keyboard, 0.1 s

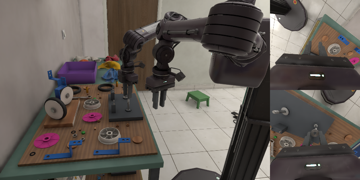R -30 403 862, 0 100 0, 63 0 -77, 27. L 103 347 654, 0 100 0, -83 0 -56, 24. Base. Camera 531, 1 40 92, 100 -2 0

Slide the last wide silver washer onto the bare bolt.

R> f5 s1 x4
